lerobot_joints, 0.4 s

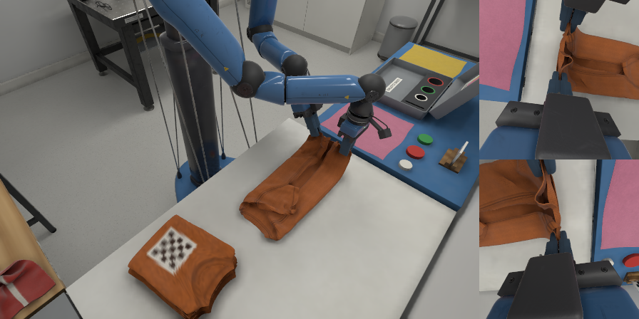R joints -37 32 65 -2 -97 -144, 518 100 80, 1 -3 -100, 0 100 -3, 7. L joints -29 -21 122 -15 -71 31, 403 101 82, 56 -3 -83, 0 -100 3, 4. Torso joints 727. Base. Camera 720 -577 738, -47 47 -75, 71 70 0
{"right_j1.pos": -36.5, "right_j2.pos": 31.6, "right_j3.pos": 65.3, "right_j4.pos": -1.8, "right_j5.pos": -97.5, "right_j6.pos": -143.8, "right_grip.pos": 7, "left_j1.pos": -28.8, "left_j2.pos": -20.7, "left_j3.pos": 122.3, "left_j4.pos": -15.1, "left_j5.pos": -70.8, "left_j6.pos": 30.5, "left_grip.pos": 4, "t1.pos": 727.3, "forward.pos": 0.0, "left.pos": 0.0, "turn_left.pos": 0.0}

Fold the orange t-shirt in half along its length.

{"right_j1.pos": -34.1, "right_j2.pos": 28.4, "right_j3.pos": 76.2, "right_j4.pos": 0.2, "right_j5.pos": -102.9, "right_j6.pos": -146.0, "right_grip.pos": 8, "left_j1.pos": -35.9, "left_j2.pos": -18.7, "left_j3.pos": 125.4, "left_j4.pos": -21.9, "left_j5.pos": -77.1, "left_j6.pos": 34.9, "left_grip.pos": 0, "t1.pos": 727.3, "forward.pos": 0.0, "left.pos": -0.1, "turn_left.pos": 0.0}
